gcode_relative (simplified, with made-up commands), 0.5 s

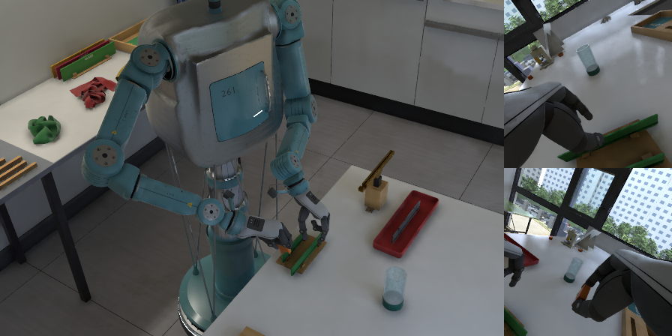R 487 -175 182, 16 44 -88, 83 42 36, 11, tips 16 26 124, 15 60 126, 7 45 63. L 436 -16 71, 13 -23 -97, -91 -41 -2, 16, tips 15 -25 125, 15 -69 125, 6 -43 74. Base. Camera 1323 -913 1263, -63 49 -60, 64 76 -5

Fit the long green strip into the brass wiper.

T1 G91 G1 X0.0 Y0.0 Z0.0 A0.0 B0.0 C0.0 S0.0
T2 G91 G1 X-4.2 Y-5.2 Z-15.6 A0.0 B0.0 C0.0 S7.3
T2 M100 (thumb) -0.1 -7.1 0.0
T2 M100 (index) 0.2 5.1 0.1
